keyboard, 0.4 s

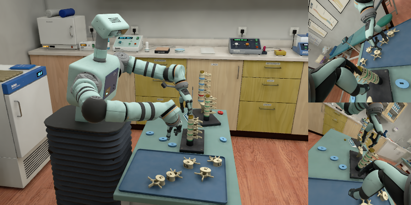R 75 599 1131, -18 97 18, 68 0 73, 26, tips 12 13 104, 12 65 105, 6 37 62. L 146 548 1274, 0 100 0, -52 0 85, 17, tips 13 -18 104, 13 -60 105, 5 -37 55. Base. Camera 724, 0 36 93, 100 1 0

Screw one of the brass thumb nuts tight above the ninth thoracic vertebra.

L> r17 s1 q14 z2 index 1 4 0 middle 0 0 3
